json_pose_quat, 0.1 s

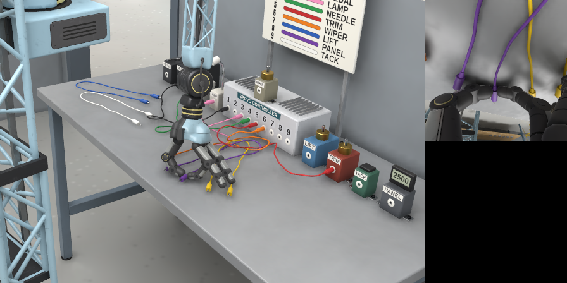R 431 -108 3, -23 -15 -96, 30 -95 8, 6, tips 0 -18 155, 30 126 155, 0 11 159, -30 126 155. Camera -595 -1159 866, 65 61 -45, 70 -72 4
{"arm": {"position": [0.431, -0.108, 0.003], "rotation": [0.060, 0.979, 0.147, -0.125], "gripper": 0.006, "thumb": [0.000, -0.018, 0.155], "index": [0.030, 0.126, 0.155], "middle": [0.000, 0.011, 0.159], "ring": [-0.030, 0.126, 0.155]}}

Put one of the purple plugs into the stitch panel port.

{"arm": {"position": [0.431, -0.109, 0.014], "rotation": [0.064, 0.979, 0.146, -0.127], "gripper": 0.000, "thumb": [0.000, -0.010, 0.152], "middle": [0.000, -0.010, 0.145], "ring": [-0.030, 0.125, 0.156]}}
